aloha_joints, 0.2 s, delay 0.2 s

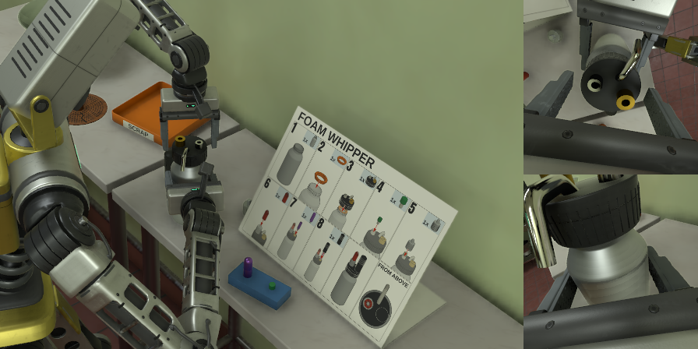R joints 42 33 -65 120 73 -26 160, 351 100 107, 13 97 -19, 99 -13 0, 78. L joints 144 26 -126 115 133 -69 145, 351 97 198, 0 0 -100, -99 16 0, 88. Torso joints 425. Base. Camera -15 -1306 1262, 28 74 -62, 95 -31 5
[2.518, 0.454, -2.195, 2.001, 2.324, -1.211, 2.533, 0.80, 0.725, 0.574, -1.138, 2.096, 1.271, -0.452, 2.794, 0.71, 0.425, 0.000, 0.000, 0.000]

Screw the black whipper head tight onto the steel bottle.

[2.496, 0.450, -2.207, 2.020, 2.296, -1.177, 2.546, 0.80, 0.727, 0.574, -1.138, 2.096, 1.271, -0.454, 2.797, 0.62, 0.426, 0.000, 0.000, 0.000]
